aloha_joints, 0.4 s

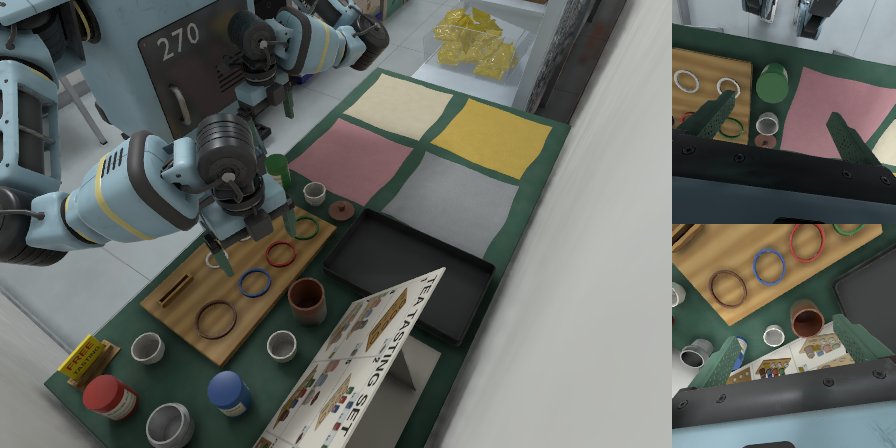R joints 62 42 -52 105 68 -108 66, 438 -246 203, 0 1 -100, 26 97 1, 110. L joints 58 15 -78 133 61 -116 108, 202 31 168, 1 0 -100, 0 100 0, 110. Torso joints 519. Base. Camera 777 -454 729, -40 48 -78, 80 60 -4
[1.011, 0.256, -1.354, 2.327, 1.061, -2.018, 1.880, 1.00, 1.086, 0.736, -0.901, 1.829, 1.195, -1.881, 1.144, 1.00, 0.519, 0.000, 0.000, 0.000]

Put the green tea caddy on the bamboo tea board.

[1.037, 0.263, -1.396, 2.309, 1.057, -1.971, 1.858, 0.86, 1.086, 0.736, -0.901, 1.829, 1.195, -1.881, 1.144, 1.00, 0.519, 0.000, 0.000, 0.000]
